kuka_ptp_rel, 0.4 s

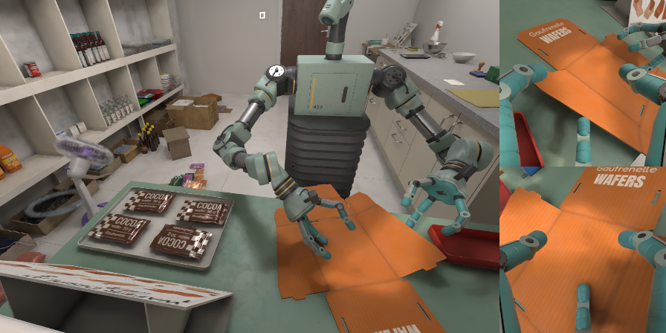R joints 58 28 -50 85 -120 63 -77, 657 -37 55, 43 72 -54, 32 -68 -66, 89, tips 0 -53 146, 46 26 147, -44 26 146. L joints 36 41 -24 111 -133 64 -67, 601 169 95, 67 -63 -39, -27 -70 66, 89, tips 0 54 147, 46 -26 146, -45 -25 146. Torso joints 268. Base. Camera 1050 -168 527, -81 -14 -56, -15 99 -3

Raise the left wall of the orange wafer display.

R: PTP_REL {A1 0.00, A2 0.01, A3 -0.01, A4 0.06, A5 -0.04, A6 0.01, A7 0.06}
R: GRIP(103.1)
R: SET_middle({middle_x -1.7, middle_y 0.7, middle_z -0.3})
L: PTP_REL {A1 0.34, A2 -0.09, A3 -0.10, A4 0.07, A5 -0.18, A6 0.17, A7 0.30}
L: GRIP(88.1)
L: SET_middle({middle_x -0.7, middle_y -2.3, middle_z 1.0})
